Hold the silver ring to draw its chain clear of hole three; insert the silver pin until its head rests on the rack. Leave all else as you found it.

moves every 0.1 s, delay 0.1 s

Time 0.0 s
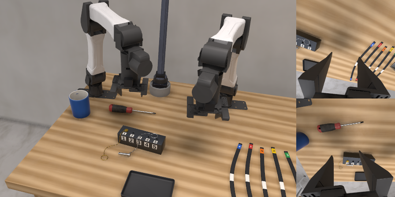C535 R483642456499600502599502487075 L546642423500600502599500487075

hold
R502501497500499500500 L501500499500502501500
R505502493499497500497 L503501498499504502493
R510505484499494499500 L505502496498508503500
R517508474498490499489 L509502494497512505481
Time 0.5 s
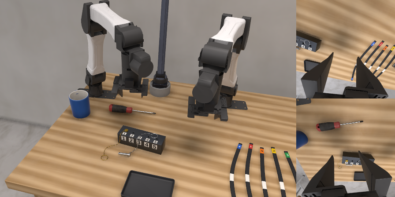C535 R485643453499600501600501491072 L547643422498600501598502481068

R522512466497486499500 L511502492496514507500
R526515460496483499490 L512502491495516508483
R527517458496482498500 L510501492495515507500
R527516459497483498489 L507500494497511505500
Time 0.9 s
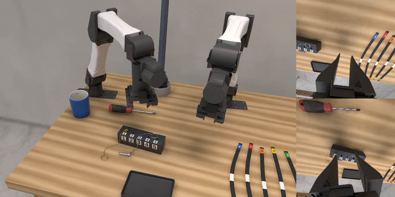C535 R494648438501600496599499512051 L551644419489599496592509462032

R524516463497485499500 L504500497498506503500
R522517468497487499496 L503500499
R516519477498490500500
R510519487500494500500 L501499499500500501497
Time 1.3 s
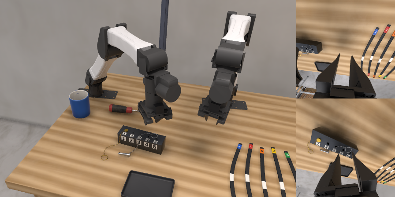C535 R502655426504600492596498529036 L553644418487599496590510457032

R505517494500496500500 L500499500500500501497
R502512497500498500500
R501509498
hold
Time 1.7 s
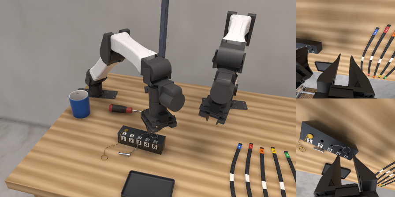C535 R503659424504600492595498531036 L553644418486599496590511457029

hold
hold
R501507501
R501511502501499501500
R501514502502499501500
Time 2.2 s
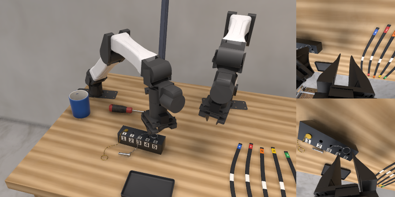C535 R504661424504600493595499532036 L553644418486599496590511457029

R501514501
R501511501
R501507501
R500505501501500500483
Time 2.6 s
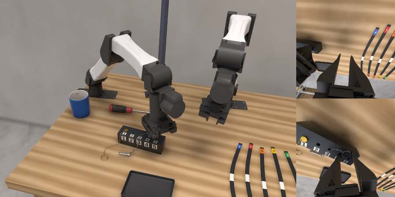C535 R504664424504600493595498532036 L553644418486599496590511457029

hold
hold
hold
hold
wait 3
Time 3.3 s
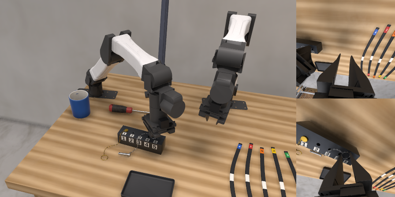C535 R504664424504600493595499533023 L553644418486599496590511457029

hold
R501504501501499500495
hold
R501504501
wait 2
R501501501
R501496501
R499489500499499499500
R496483499498497498500 L499499499
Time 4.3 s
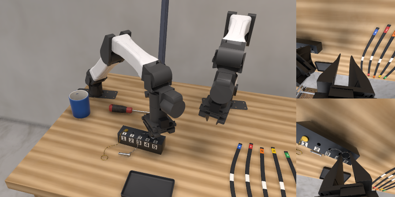C535 R503662424504600493595499533023 L553644418486599496590511457029

R490482499496494496500 L496500499499502501500
R483484498494492493500 L492501498498505502500
R475486498492489491500 L482504498497510504500
R471488497490487490500 L473506498497514506500
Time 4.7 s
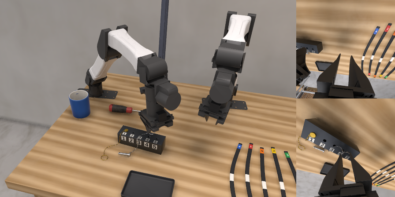C535 R499658423511599489591495541023 L551644418485599495588511453029

R470491498489486489500 L466508498496517508500
R471493500489486489500 L465509497496518508500
R473495504489485489500 L464509497496519508500
R474497506489485489500 L464509496496520508500
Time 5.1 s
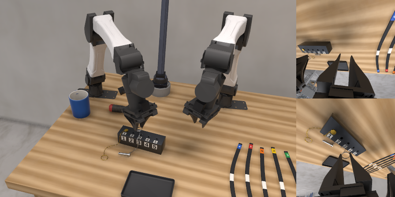C535 R487654422528593478581489558023 L538647417473596494573516434029

R476500509489485489500 L464509496495519509500
R477501510489486489500 L463508496495519509500
R479501511490486489500 L464507497495519508500
R480502509490486489500 L465508497496518508497
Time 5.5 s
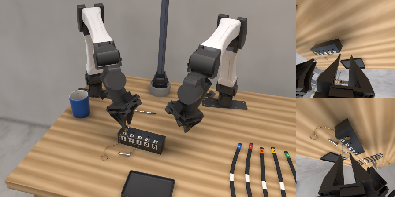C535 R478655426546584472566488574023 L524650415461592497551519416029

R479505509490486489500 L465508497496518508500
R478508509490487490500 L464508496495519508500
R479510507490489491500 L463507496495519509500
R483510505492491492500 L463507497495519509500
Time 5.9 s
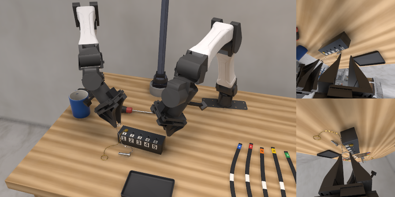C535 R469657429563573472549491586023 L510653414451587502527517405026

R489507503495494494500 L464508497495519508500
R495503502497496497500 L463508498495520508500
L463509498495520509500
L464510498495519509500
